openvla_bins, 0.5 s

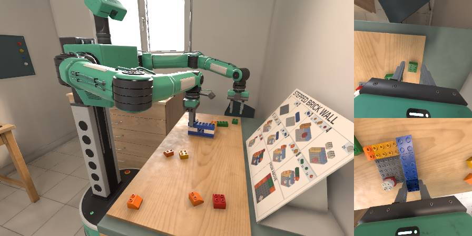R 75 19 831, 1 93 37, -33 35 -88, 31. L 345 -39 982, 1 93 37, 91 14 -38, 44. Base. Camera 406, -1 -93 -37

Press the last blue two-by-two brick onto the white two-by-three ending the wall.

128 137 131 128 128 128 1 128 128 128 128 128 128 101 128 128 128
